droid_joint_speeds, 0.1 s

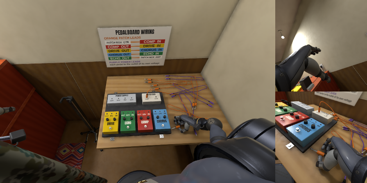R joints -23 12 36 91 68 -65 -40, 311 -388 -1, 2 45 -89, 100 -2 1, 13, tips 17 27 106, 17 67 108, 6 43 74, -10 40 65, -21 39 59. L joints -5 41 1 139 -11 -40 49, 520 286 436, 87 0 -50, -50 0 -87, 96, tips 15 12 123, 21 -106 124, 4 -106 125, -13 -107 122, -28 -104 102. Torso joints 862. Base. Head -23 51. Camera 120 -29 748, 58 -25 -77, -40 -92 0

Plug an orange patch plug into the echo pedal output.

[0.00, 0.00, 0.00, -0.02, 0.00, 0.01, -0.01, 0.86, 0.000, 0.000, 0.000, 0.000, 0.000, 0.000, 0.000, 0.000, 0.000, -0.004, 0.001, 0.012, 0.000, 0.000, 0.000, 0.00, 0.00, 0.00, 0.00, 0.00, 0.00, 0.00, 0.00, 0.000, 0.000, 0.000, 0.000, 0.000, 0.000, 0.000, 0.000, 0.000, 0.000, 0.000, 0.000, 0.000, 0.000, 0.000, -0.001, 0.000, 0.000, 0.00, 0.00, 0.00]
